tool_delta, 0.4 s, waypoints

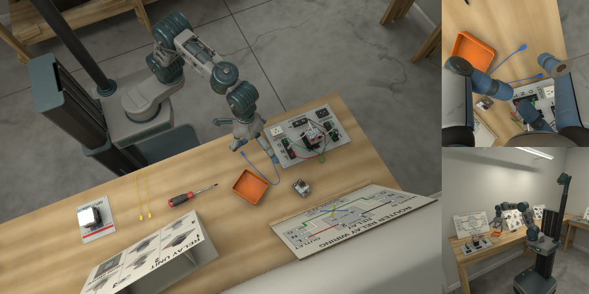R 29 982 423, 8 99 -8, 72 0 69, 15, tips 0 -17 128, 59 0 165, 0 17 128, -126 0 136. Base. Camera 1996, -7 92 38, 100 7 0

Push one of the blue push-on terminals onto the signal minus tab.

R503500529t500500499i473500498m500500500r500500500 B500500500
